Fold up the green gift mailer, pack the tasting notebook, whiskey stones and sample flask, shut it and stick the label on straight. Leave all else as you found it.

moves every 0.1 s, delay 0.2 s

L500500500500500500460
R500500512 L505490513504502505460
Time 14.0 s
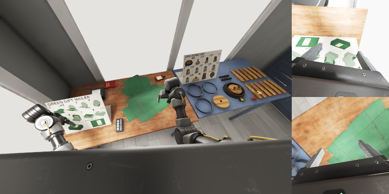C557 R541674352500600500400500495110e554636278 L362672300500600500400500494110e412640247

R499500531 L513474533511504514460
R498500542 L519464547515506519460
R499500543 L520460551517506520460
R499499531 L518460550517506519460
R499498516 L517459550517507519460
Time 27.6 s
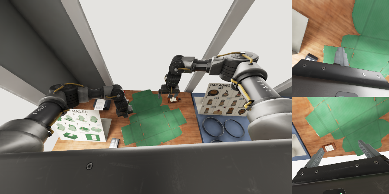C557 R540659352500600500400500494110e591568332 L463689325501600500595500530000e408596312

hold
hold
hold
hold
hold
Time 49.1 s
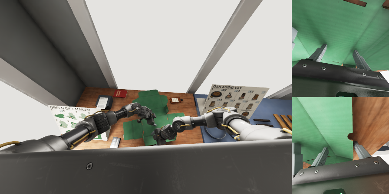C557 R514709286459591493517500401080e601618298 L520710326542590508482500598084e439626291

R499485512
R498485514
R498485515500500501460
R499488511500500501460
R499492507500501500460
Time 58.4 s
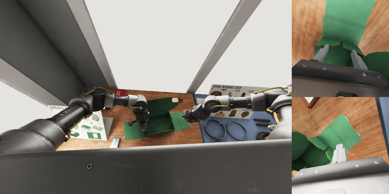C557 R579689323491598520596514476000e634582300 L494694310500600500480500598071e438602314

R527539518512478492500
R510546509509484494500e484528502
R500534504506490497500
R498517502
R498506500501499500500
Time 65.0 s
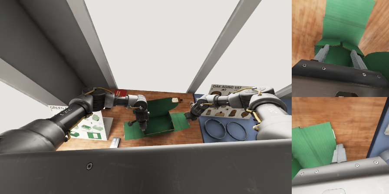C557 R593712329501600500598499519000e621591308 L494694310500600500480500598070e437602314

R492487500
R490485500
R489484500
R487483500 L498509500
R485483499
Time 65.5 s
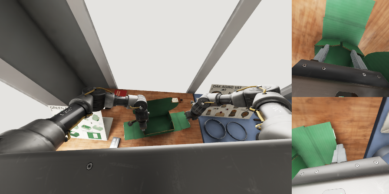C557 R592707329502600500598498519000e623588308 L494694310500600500480500598070e437602314

R483485499
R483489499
R485493499
R491497500
R507502503
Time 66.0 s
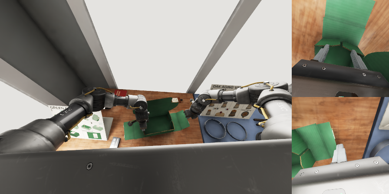C557 R587698328501600500598499519000e624583309 L494694310500600500480500598070e438602314

R521507506501500502500
R521510508506500502500
R512513507511500502500
R506514506513500503500
R504513506514500503500
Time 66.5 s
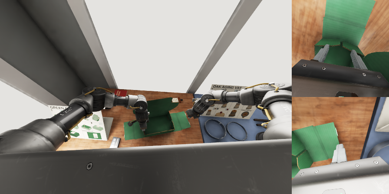C557 R593700330499600506598500519000e629584304 L494694310500600500480500598070e438602314

R504512506513500502500
R502513505512500502500e504510488
R501513505512500502500
R500512504511500502500
R500508503
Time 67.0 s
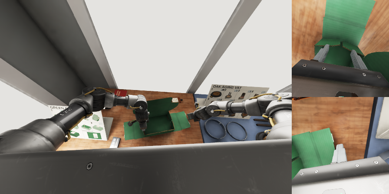C557 R595707333495596527598500519000e633589297 L494694310500600500480500598070e438602314

R500503502502500501500
hold
hold
R493501500
R487501499
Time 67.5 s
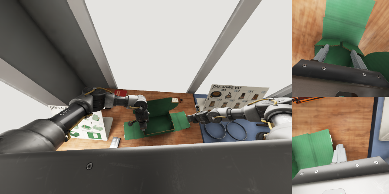C557 R595710334493593537598500519000e633592294 L494694310500600500480500598070e438602314

R488497499500500502500
R493492500499500503500
R493488500499500505500
R491486500499500506500
R488482499499500507500
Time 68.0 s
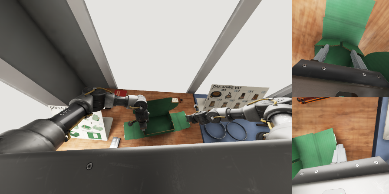C557 R591708333490593536598503519000e634591294 L494694310500600500480500598070e438602314

R484479498498500508500
R479478497498499508500
R474479497499499507500
R469480496499500505500
R467480495499500502540e496495510
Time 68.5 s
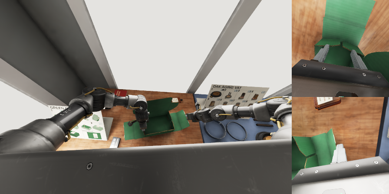C557 R585698332479592534597515519000e638586293 L494694310500600500480500598070e438602314

R467482495500500498540e490498516
R467486495501500495540
R468490495501500493540
R471494496501500493540
R474499497501500494530
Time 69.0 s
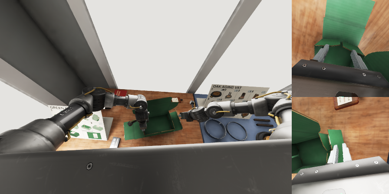C557 R567687328481592535597513519029e632585301 L494694310500600500480500598072e438602314

R477504497501500494500
R481506498501500494500
R484506499501500495500
R491504500
R497502500500500499500
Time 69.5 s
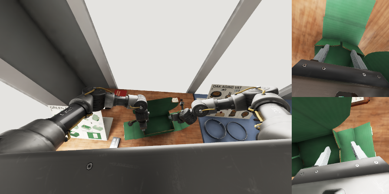C557 R554688326491593537598502519066e618592310 L494694310500600500480500598070e438602314

hold
R500501501
hold
R502500502500500500460
R519495504499500503460 L497508500
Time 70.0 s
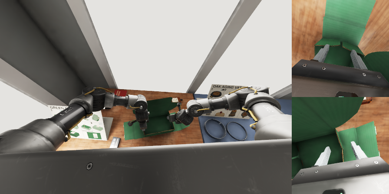C557 R553689326493593537598500519066e617593310 L494694310500600500480500598070e438602314

R538491507498500505460 L497506500
R548493509499500507460e546473470
R548498508499500508460
R548503509499500508471
R545507509498500509500
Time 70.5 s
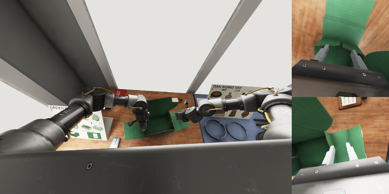C557 R569686328485592535598508519026e635583298 L494694310500600500480500598070e437602314

R538517508498500509500
R528528506499500508500
R510539502499500506500
R493542499499500504500
R483526498e484520509
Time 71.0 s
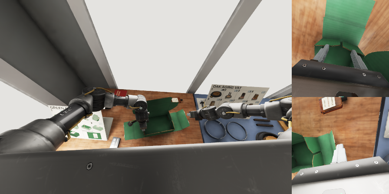C557 R589696333471590533595524518000e640584290 L494694310500600500480500598070e437602314

R481505497 L497506500
R481491497
R482485496
R481484497
R480485497500500499500
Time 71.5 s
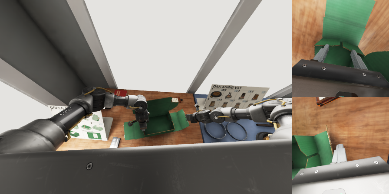C557 R582703331469589532595526518000e636589292 L494694310500600500480500598070e438602314

R477483497501500497500
R476483497501500495500
R474484496501500494500
R472486496501500493500
R471490496501500493500e479504522
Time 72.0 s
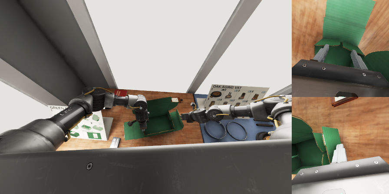C557 R569693328475591534596520518000e634587296 L494694310500600500480500598072e438602314

R470493496501500494500
R471497496501500494500
R474499496501500493540
R483500497501500494540
R493501499501500495540
